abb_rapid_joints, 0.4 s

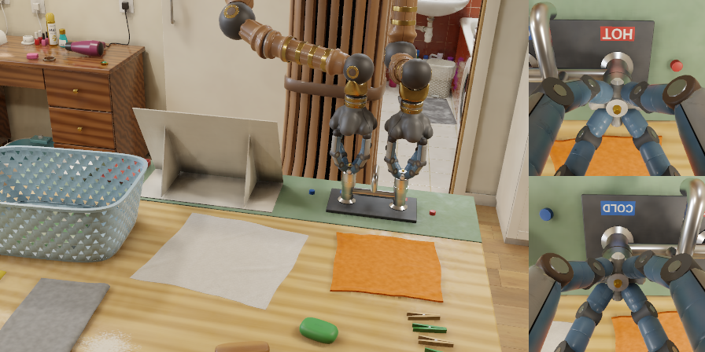R joints 1 45 -85 78 44 -85 25, 521 190 130, 0 0 -100, 62 79 0, 21, tips 0 -19 180, 21 0 180, 0 21 181, -20 0 179. L joints -3 -3 15 107 1 -105 -50, 502 340 129, 0 0 -100, -79 62 0, 21, tips 0 19 179, 19 0 179, 0 -21 179, -21 0 178. Torso joints 619. Base. Camera 2168 461 899, -85 -27 -44, -32 95 2
T_ROB_R: MoveAbsJ [0.6,44.5,-84.6,77.6,44.5,-84.9,24.9], vmax, fine, tool0;
T_ROB_R: g_MoveTo 20.6;
T_ROB_R: Set_thumb [0.0,-19.3,179.8];
T_ROB_R: Set_index [20.8,0.5,179.9];
T_ROB_R: Set_middle [-0.2,20.9,180.6];
T_ROB_R: Set_ring [-19.9,0.3,178.6];
T_ROB_L: MoveAbsJ [-2.6,-2.8,15.1,107.5,0.7,-104.7,-50.4], vmax, fine, tool0;
T_ROB_L: g_MoveTo 20.6;
T_ROB_L: Set_thumb [0.0,19.4,178.7];
T_ROB_L: Set_index [19.3,0.2,179.1];
T_ROB_L: Set_middle [-0.4,-20.8,179.3];
T_ROB_L: Set_ring [-21.1,0.0,178.1];
Set_torso [619.0];
Set_base [0.0,0.0,0.0];

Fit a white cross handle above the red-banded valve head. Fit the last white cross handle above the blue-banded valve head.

T_ROB_R: MoveAbsJ [1.3,44.9,-84.4,79.9,44.8,-86.8,25.2], vmax, fine, tool0;
T_ROB_R: g_MoveTo 40.8;
T_ROB_R: Set_thumb [0.0,-30.3,178.7];
T_ROB_R: Set_index [29.5,0.5,178.8];
T_ROB_R: Set_middle [-0.2,29.6,179.3];
T_ROB_R: Set_ring [-28.8,0.3,178.6];
T_ROB_L: MoveAbsJ [-2.5,-2.5,15.1,109.3,0.7,-106.9,-50.1], vmax, fine, tool0;
T_ROB_L: g_MoveTo 39.8;
T_ROB_L: Set_thumb [0.0,29.5,178.4];
T_ROB_L: Set_index [29.2,0.2,178.7];
T_ROB_L: Set_middle [-0.4,-30.5,178.9];
T_ROB_L: Set_ring [-29.1,0.0,178.9];
